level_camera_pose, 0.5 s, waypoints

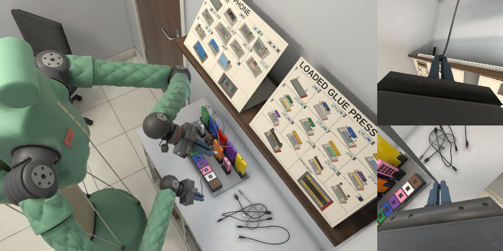R 18 1479 539, 67 74 -2, -6 3 -100, 6. L 44 991 529, 84 50 -20, 23 0 97, 7. Base. Camera 1625, -2 84 54, 100 3 0
R505870385567574498494503400006 L511748382584550480523500597007 B500500500

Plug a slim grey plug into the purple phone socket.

R524852408548585521547495412000 L508765413592524469518545587000
